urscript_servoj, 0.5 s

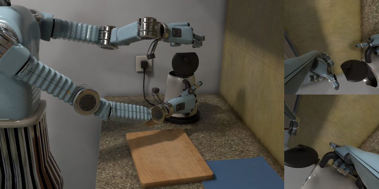R joints 50 -7 -6 27 146 -30 -50, 688 158 161, 3 99 12, 100 -4 4, 0, tips 66 134 68, 24 68 65, 6 68 59, -13 67 59, -30 72 72. L joints 75 25 -50 83 -6 -108 6, 659 138 364, 2 91 -42, -100 1 -2, 69, tips 16 -46 128, 26 -132 127, 7 -132 127, -9 -63 72, -21 -60 63. Torso joints 477. Camera 397 -1127 635, 7 93 -36, 100 -7 0
servoj([0.8733, -0.1307, -0.1016, 0.4753, 2.5511, -0.5271, -0.8751]) # right
rq_move(255) # right
set_thumb([0.066, 0.134, 0.068]) # right
set_index([0.024, 0.068, 0.065]) # right
set_middle([0.006, 0.068, 0.059]) # right
set_ring([-0.013, 0.067, 0.059]) # right
set_little([-0.030, 0.072, 0.072]) # right
servoj([1.3128, 0.4290, -0.8793, 1.4475, -0.1042, -1.8848, 0.1130]) # left
rq_move(91) # left
set_thumb([0.016, -0.046, 0.128]) # left
set_index([0.026, -0.132, 0.127]) # left
set_middle([0.007, -0.132, 0.127]) # left
set_ring([-0.009, -0.063, 0.072]) # left
set_little([-0.021, -0.060, 0.063]) # left
set_torso([0.477])

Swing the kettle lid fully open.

servoj([0.9635, -0.1468, -0.0509, 0.2813, 2.6972, -0.6760, -0.9939]) # right
set_thumb([0.065, 0.135, 0.067]) # right
set_index([0.024, 0.068, 0.062]) # right
set_middle([0.006, 0.069, 0.056]) # right
set_ring([-0.013, 0.067, 0.058]) # right
set_little([-0.030, 0.072, 0.071]) # right
servoj([1.2599, 0.6176, -0.6002, 1.7560, 0.1477, -2.0060, 0.1631]) # left
set_thumb([0.016, -0.045, 0.128]) # left
set_index([0.025, -0.133, 0.127]) # left
set_middle([0.007, -0.133, 0.127]) # left
set_ring([-0.010, -0.062, 0.071]) # left
set_little([-0.020, -0.060, 0.063]) # left
set_torso([0.476])
